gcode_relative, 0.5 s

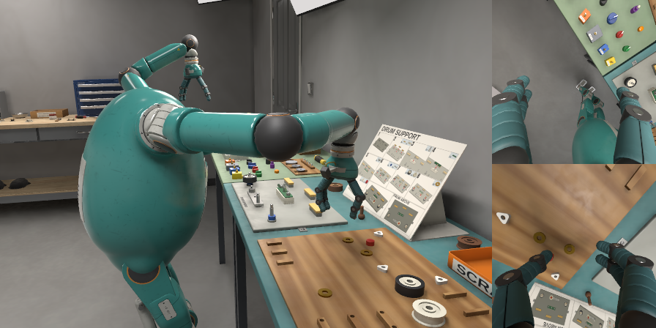R 427 -360 100, -2 2 -100, -46 89 2, 66, tips 0 -42 145, 12 41 147, -12 41 147. L 249 542 348, 5 2 -100, 65 -76 2, 126, tips 0 75 145, 12 -74 147, -12 -74 147. Base. Camera -123 -1192 469, 32 92 -24, 94 -34 -2

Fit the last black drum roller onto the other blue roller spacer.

T1 G91 G1 X10.0 Y-140.3 Z0.2 A0.1 B-0.4 C0.0 S65.9
